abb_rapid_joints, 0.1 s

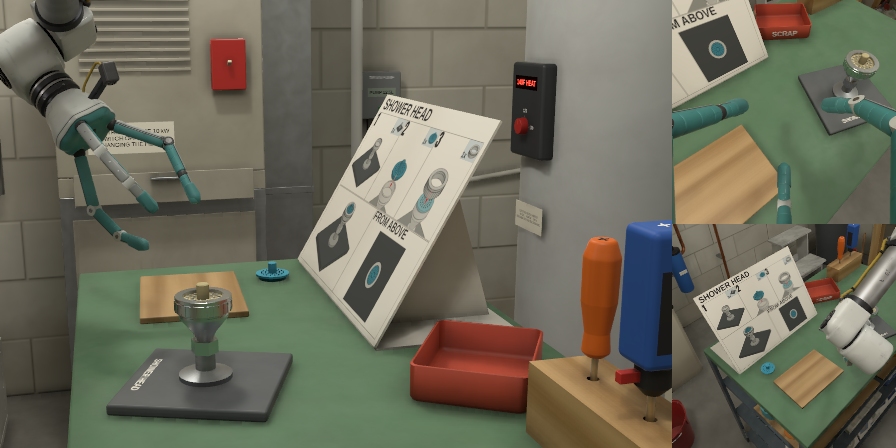R joints 142 12 -118 116 -91 97 74, 520 -117 985, 53 -56 -64, -85 -41 -34, 86, tips 0 -48 200, 43 25 200, -43 25 200. Torso joints 229. Camera 403 -1213 1212, 29 93 -22, 95 -30 0
MoveAbsJ [142.3,12.0,-118.3,116.0,-90.9,96.7,74.1], vmax, fine, tool0;
g_MoveTo 85.6;
Set_thumb [0.0,-48.0,199.8];
Set_index [43.0,25.0,199.8];
Set_middle [-43.1,25.0,199.8];
Set_torso [228.6];

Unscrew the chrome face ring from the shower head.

MoveAbsJ [143.0,20.9,-117.7,117.1,-90.0,94.1,77.3], vmax, fine, tool0;
g_MoveTo 52.6;
Set_thumb [0.0,-30.0,196.8];
Set_index [20.0,12.1,195.8];
Set_middle [-20.1,12.0,195.8];
